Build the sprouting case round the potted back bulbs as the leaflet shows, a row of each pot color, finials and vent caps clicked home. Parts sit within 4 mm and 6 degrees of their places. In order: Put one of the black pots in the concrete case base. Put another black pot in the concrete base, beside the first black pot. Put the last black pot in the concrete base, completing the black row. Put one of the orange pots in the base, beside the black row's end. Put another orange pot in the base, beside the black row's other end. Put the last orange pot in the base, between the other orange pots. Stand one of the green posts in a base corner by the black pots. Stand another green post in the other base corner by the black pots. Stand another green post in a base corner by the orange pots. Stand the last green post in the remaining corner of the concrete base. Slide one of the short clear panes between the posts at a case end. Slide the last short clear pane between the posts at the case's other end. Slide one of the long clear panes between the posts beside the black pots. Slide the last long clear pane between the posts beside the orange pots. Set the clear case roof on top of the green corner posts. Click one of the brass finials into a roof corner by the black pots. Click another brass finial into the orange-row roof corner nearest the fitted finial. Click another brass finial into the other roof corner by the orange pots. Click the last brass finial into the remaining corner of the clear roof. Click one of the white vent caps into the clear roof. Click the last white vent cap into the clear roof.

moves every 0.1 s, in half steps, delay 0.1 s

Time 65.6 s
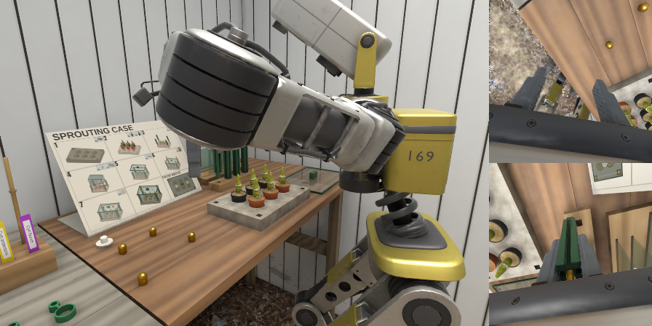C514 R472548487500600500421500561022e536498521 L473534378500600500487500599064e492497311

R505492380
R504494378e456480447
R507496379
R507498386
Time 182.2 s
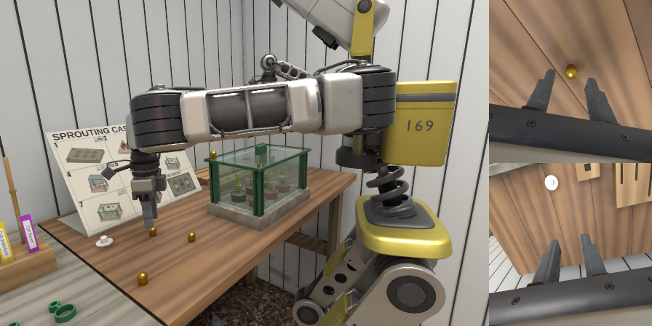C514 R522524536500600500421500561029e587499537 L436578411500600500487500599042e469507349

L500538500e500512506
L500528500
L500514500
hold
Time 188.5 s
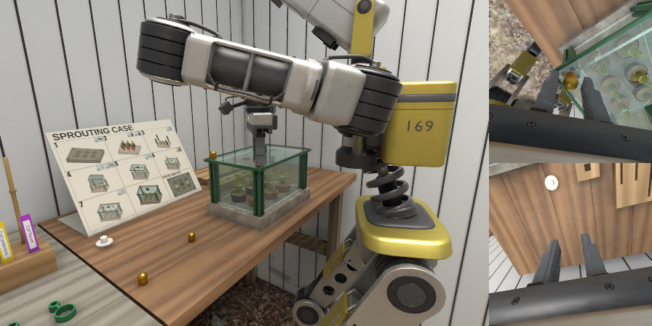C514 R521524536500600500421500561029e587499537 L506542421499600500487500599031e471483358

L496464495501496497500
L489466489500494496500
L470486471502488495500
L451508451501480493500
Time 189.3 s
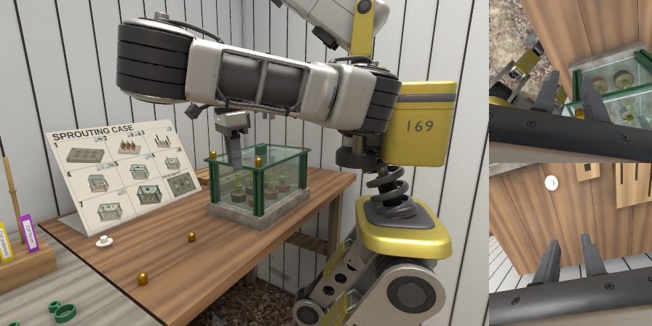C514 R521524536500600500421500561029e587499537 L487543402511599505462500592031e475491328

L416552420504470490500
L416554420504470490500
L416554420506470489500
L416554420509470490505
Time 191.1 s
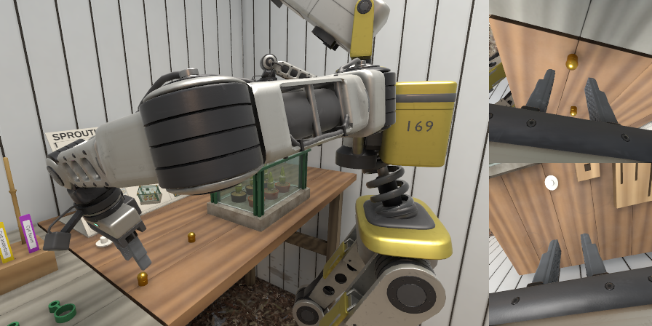C514 R522524536500600500421500561029e587499537 L446574364521594527420500560042e490506305

L505540507
L505544507
L504540505500502500500
L504530505
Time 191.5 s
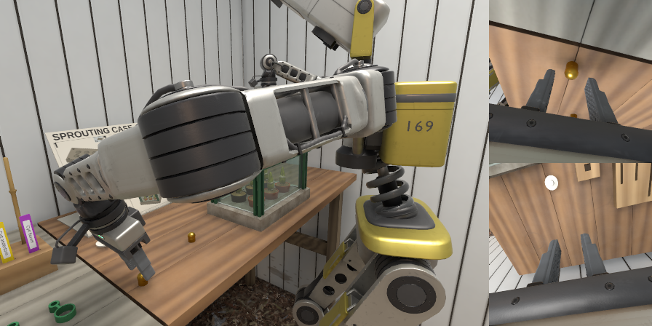C514 R522524536500600500421500561029e587499537 L447582365521594527420500561042e489509307

hold
L500504500
hold
L500500500500500500467
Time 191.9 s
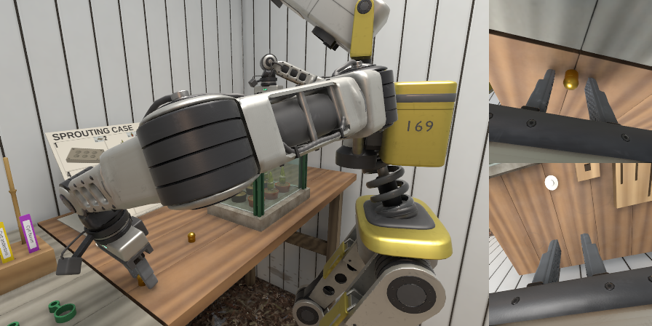C514 R522524536500600500421500561029e587499537 L447585366521594527421500561042e488510307

hold
hold
hold
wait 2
L500486500
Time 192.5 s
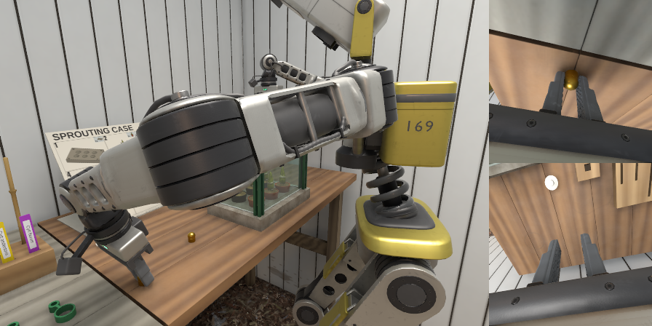C514 R522524536500600500421500561029e587499537 L447585366521594527421500561018e488510307

L503472503
L517454519
L533440538
L550426557
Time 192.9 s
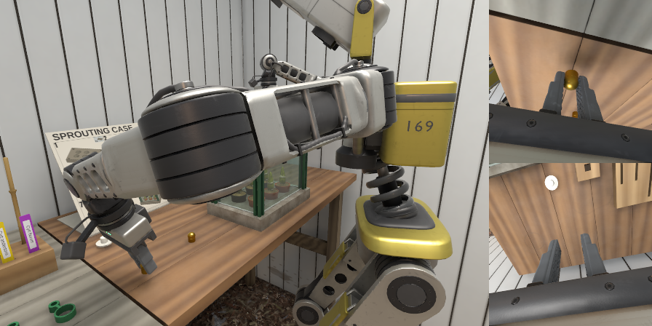C514 R521524536500600500421500561029e587499537 L450578368521594527421500561018e489508306

L564420569e496472502
L571420576
L572422578501500497500
L573424580
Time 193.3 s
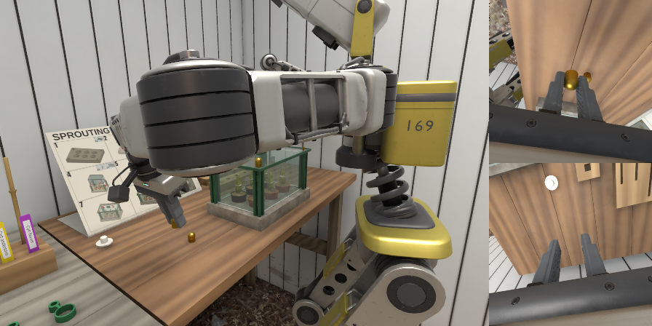C514 R522524536500600500421500561029e587499537 L464561383520594527421500561018e489503306

L574426582
L576430583
L577432585e461464558
L579438588e460456569
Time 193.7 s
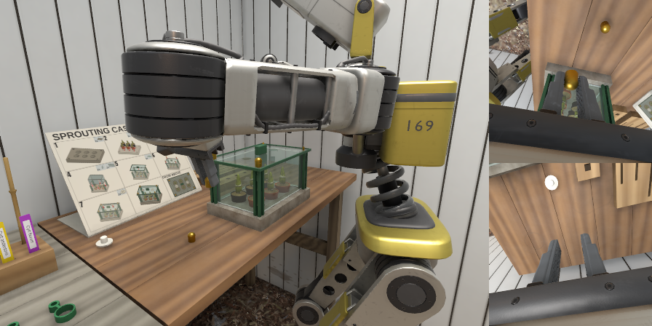C514 R522524536501600500421500561029e587499537 L482544403521594527421500561018e481495317

L581444589e461454582
L584450590
L585456592
L585466594
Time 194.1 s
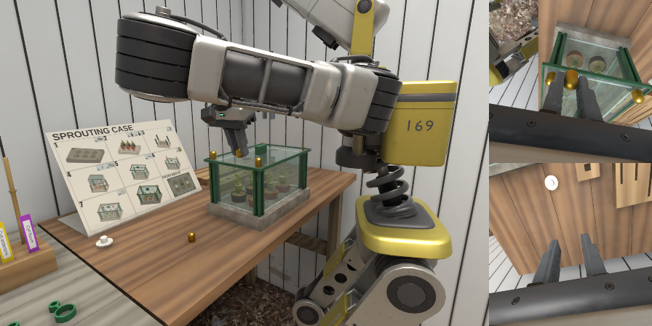C514 R522524536500600500421500561029e587498537 L497534420521594527421500561018e474488331

L586472596
L586482596e503456625
L589490597
L590500599
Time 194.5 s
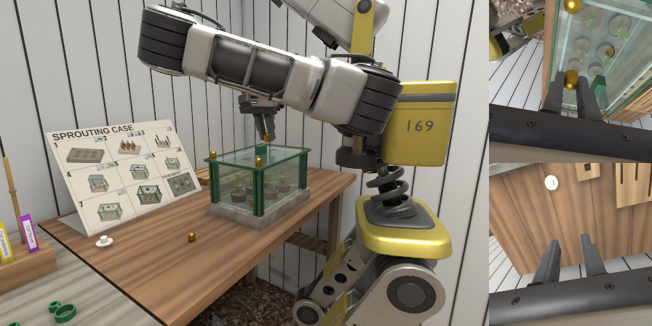C514 R522524536501600500421500561029e587499537 L516529440521594527421501561018e472479357

L588506600
L587512598
L584516595
L573520584
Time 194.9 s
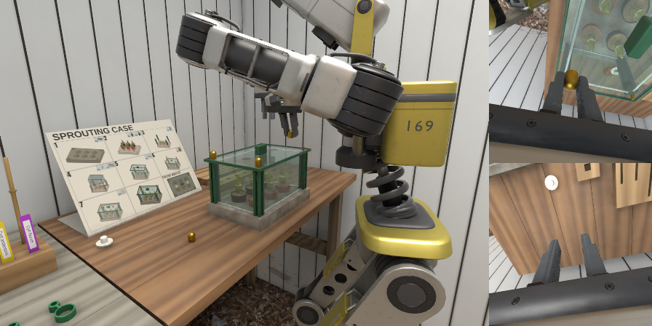C514 R522524536501600500421500561029e587499537 L535530461521594526421501561018e479474385

L557524569
L533526542
L512524519
L500514504
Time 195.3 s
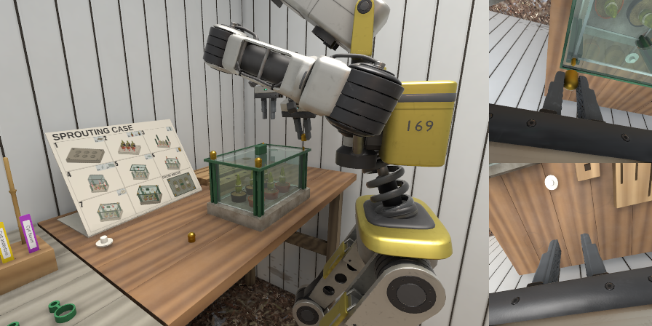C514 R522524536500600500421500561029e587499537 L546536473521594527421500561018e489476402

hold
L498500501
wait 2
L498504501
L497510499
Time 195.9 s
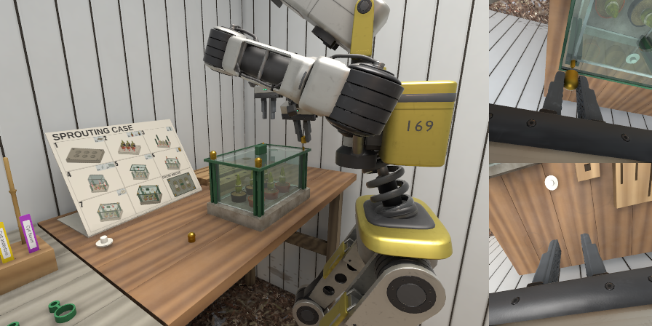C514 R522524536500600500421500561029e587499537 L546537473521594527421500561018e489476403

L499510498
L500506500
L500506500
L500508500
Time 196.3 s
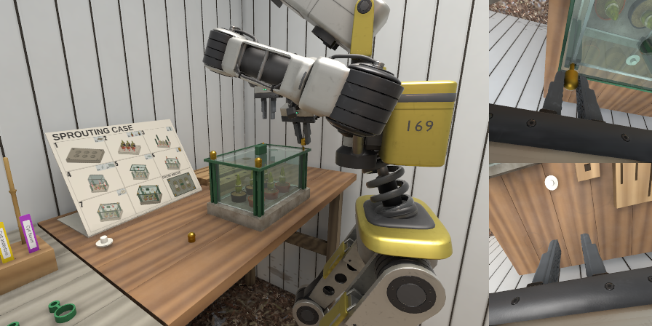C514 R522524536500600500421500561029e587499537 L546539473521594527421500561018e489477403

L500508500
L500506500
L500506500
L500508500
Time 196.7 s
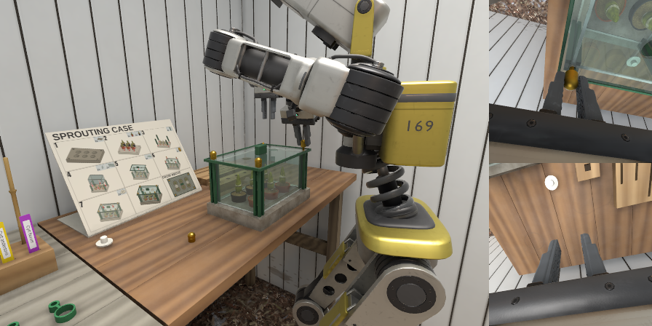C514 R522524536500600500421500561029e587499537 L546540473521594527421500561018e489478403

L500508500
L500506500
L500506500
L500508500
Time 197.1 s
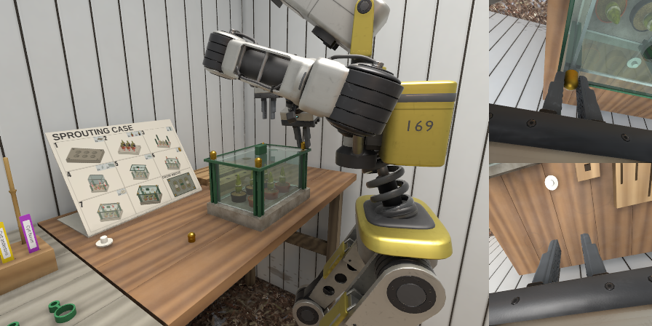C514 R522524536500600500421500561029e587499537 L546542473521594527421500561018e489478403

L500508500
L500512500
hold
L499514498
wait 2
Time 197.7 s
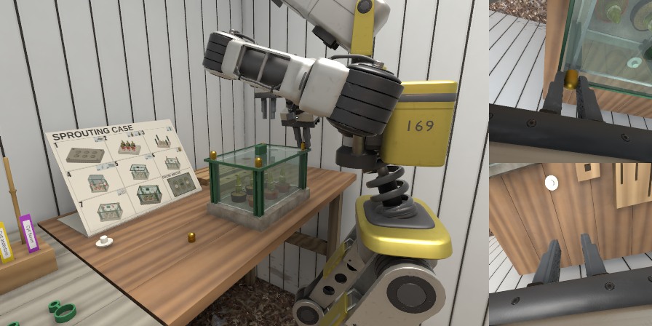C514 R522524536500600500421500561029e587499537 L546542473522593528421500561018e488479403

hold
hold
R494492492500504500500 L500504500
R488484477500508500500 L500498500498500501513
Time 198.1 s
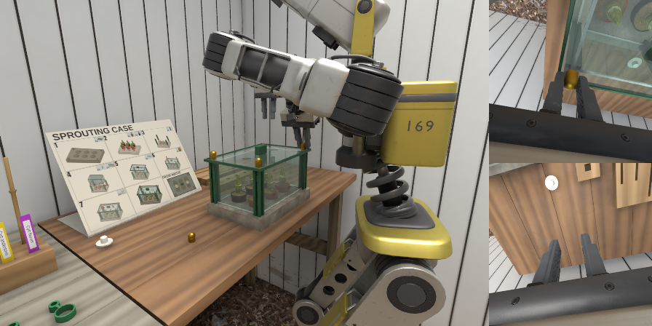C514 R522524536501600500421500561029e587499537 L546542473522593528421500561018e488479403

R476484447500512500500
R464486420500518500500
R455492398500524500500
R450498387498526501500 L497496499
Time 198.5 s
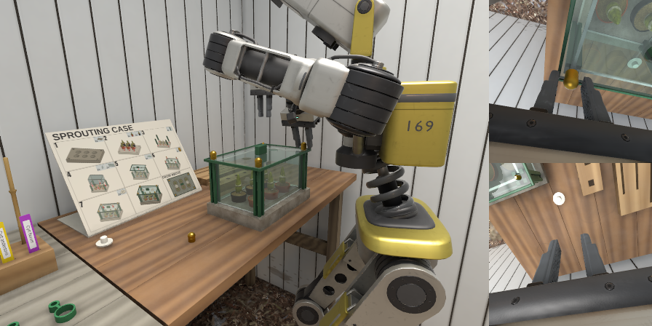C514 R516521523500600501428500569029e580498538 L546542473521594527421500561031e489479403

R448504383498526501500e418476491 L497484497
R448506381500526500500e416466486 L496472495
R448508381500526500500e412458476 L494462492
R448510381498526501500e406466468 L490460487498500501500
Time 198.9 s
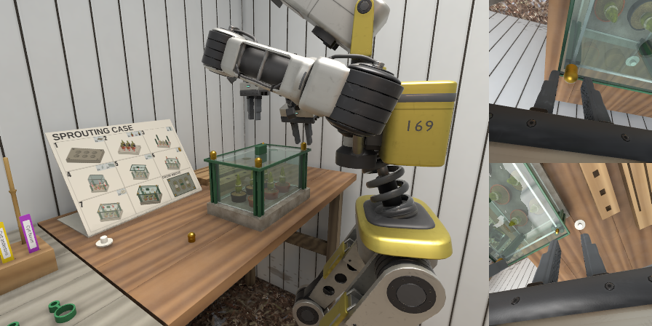C514 R504522497500600501443500582029e563493536 L545538472521594527421500561031e488477402

R448512381498528501500e402472459 L474464465497500503500
R448514381498528501500 L455470441495500504500
R446516382500526500500 L438476415493500505500
R446520384500526500503 L429480400492500506500
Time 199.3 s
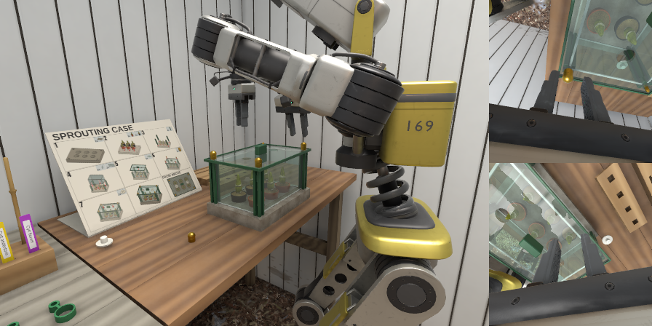C514 R493524472500600500460500592029e541486527 L538530463519595525421500561031e485473395

R446524384498528501500 L425484395492500506500
R447528386499528503500 L424488393492500506500
R447534386499528503500 L423490394490500507500
R448540387498528501500 L423490394490500507500
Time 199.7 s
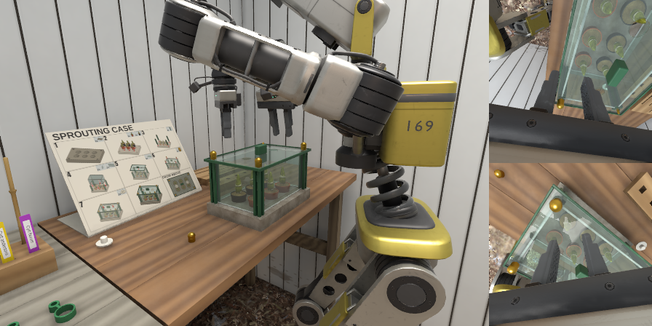C514 R482530447500600501479499598032e522484510 L522527441515597520421500561031e476473372

R452550392498528501500 L422490394492500506500e495512380
R452560397501528502506 L424490393492500506500e505514378
R456574406501528502500 L424490393490500507500e515516381
R460588415498526501503 L423490394490502507500
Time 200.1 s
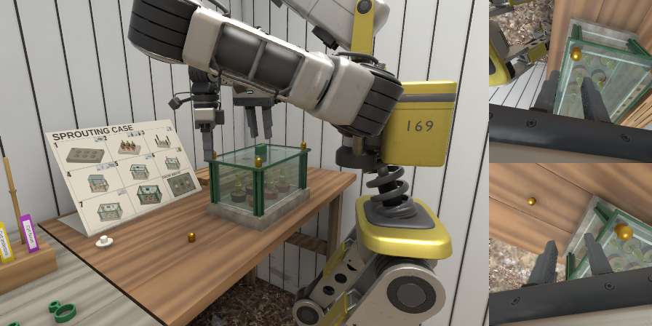C514 R472541424501600501499499600038e508488489 L506525418511598515420500560031e474475346

R464598424498526501500 L423490394490502507500
R466602430499524503500 L423490394492500506500
R472600444501522502500 L422490394492500506500
R478594459501518502500 L422490394490500507500e546524420
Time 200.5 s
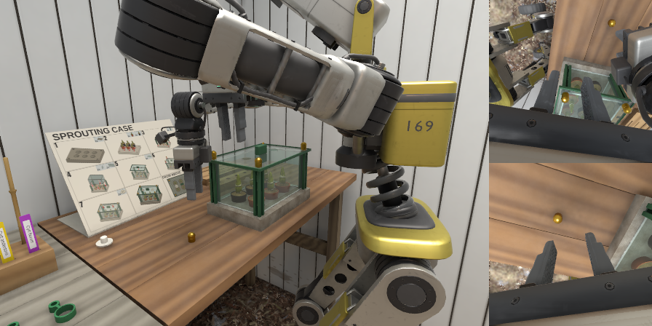C514 R465561408501600500518500598040e503498471 L490522395506599509421500561031e480481322

R485572480499512503500 L423492394490500507500e548522430
R492548492499508503500 L423494396490500507500e546522439
R496524500 L428500402490500507500
R498508501500500500500 L436508414492500506500
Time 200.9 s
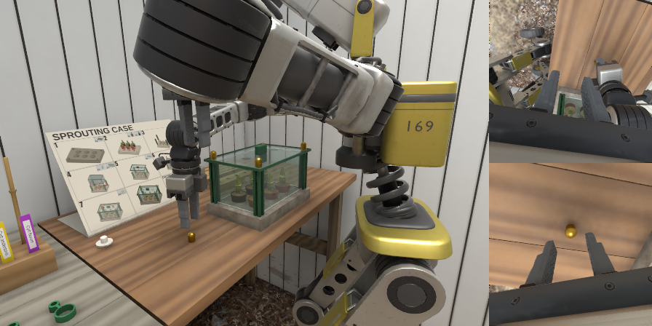C514 R463575403500600500526500597040e503507462 L472521371502600502421500561031e492488304

L455514441493500505500
L475518467
L487512486
hold
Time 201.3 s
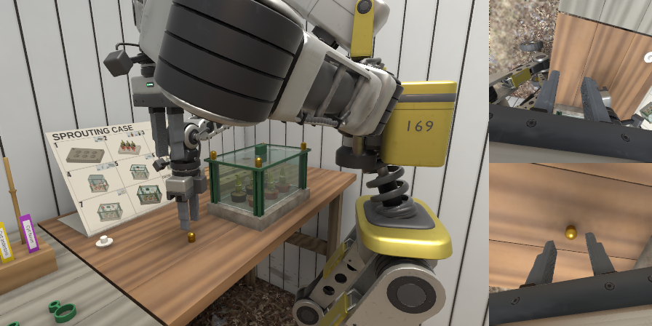C514 R463575403500600500526500597040e503507462 L466524362500600499421500561031e496491301

hold
hold
R500510500
R502524499
R502536499
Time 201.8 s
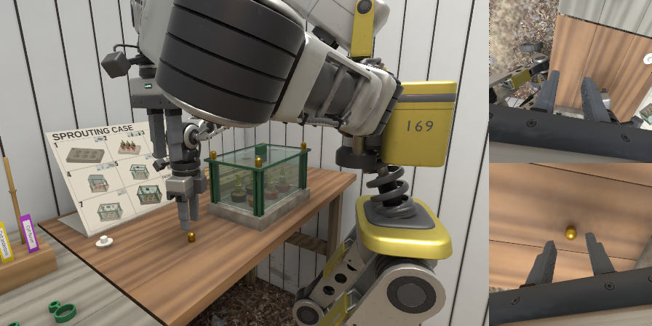C514 R463576403500600500526500597040e503508462 L465524362500600499421500561031e496491301

R503542501
R502538499
R500528500
R498514501
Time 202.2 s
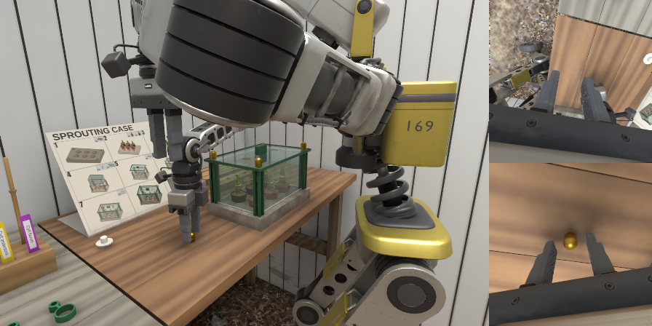C514 R463584403500600500526500597040e503512461 L465524362500600499421500561031e496491301

R500504500
hold
R500500500500500500468
hold
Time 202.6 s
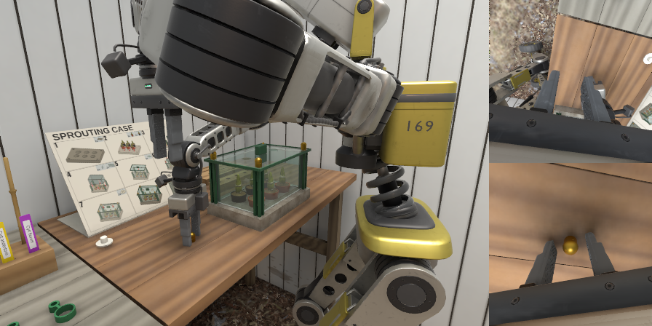C514 R463586403500600500526500597040e503513461 L465524362500600499421500561031e496491301

hold
hold
hold
hold
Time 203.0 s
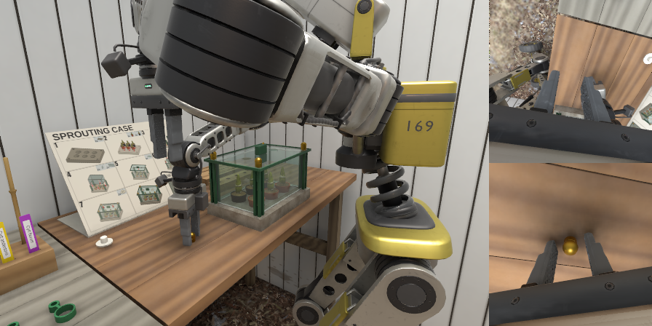C514 R463586404500600500526500597018e503513461 L465524362500600499421500561031e496491301

hold
hold
R500484500
R500464500
R501432502
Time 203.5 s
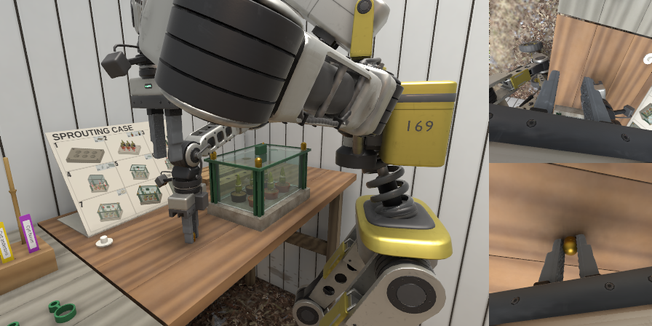C514 R463585403500600500526500597018e503513461 L465524362500600499421500561031e496491301

R503406507
R509386516
R515378526
R522380543
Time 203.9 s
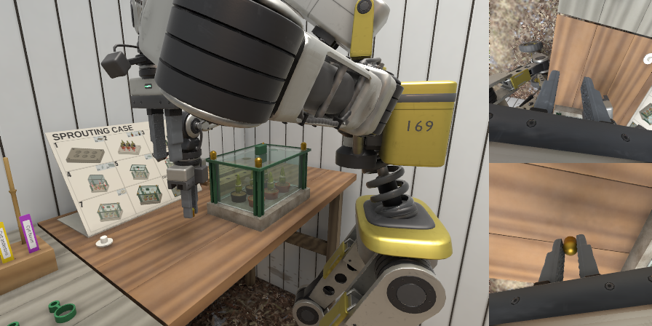C514 R464566405500600500526500597018e502502466 L465524362500600499421500561031e496491301

R533392562
R546414583
R555436598e536458606
R559456610
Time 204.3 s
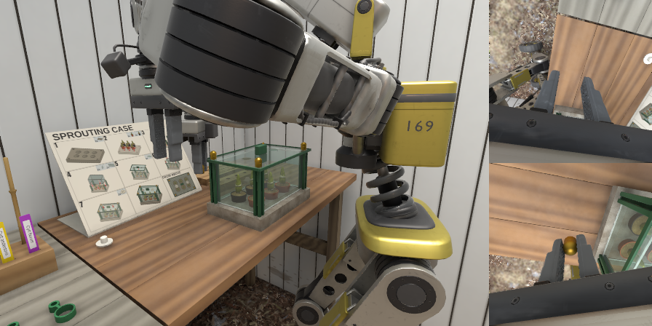C514 R471543417499600500526500597018e505489481 L465524362500600499421500561031e496491301

R562468615
R562478617
R564484616
R564488616
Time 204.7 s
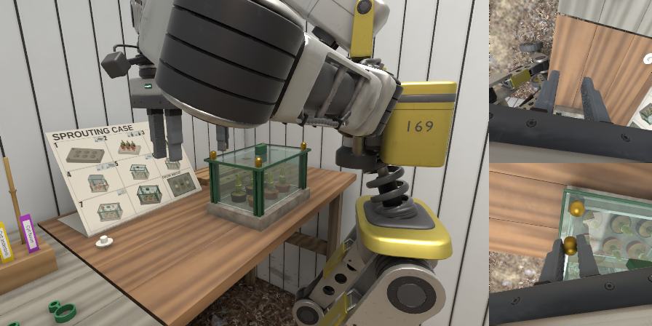C514 R485535444499600500526500597018e522485511 L465524362500600499421500561031e496491301

R563490619
R563494619
R565498618
R565500618
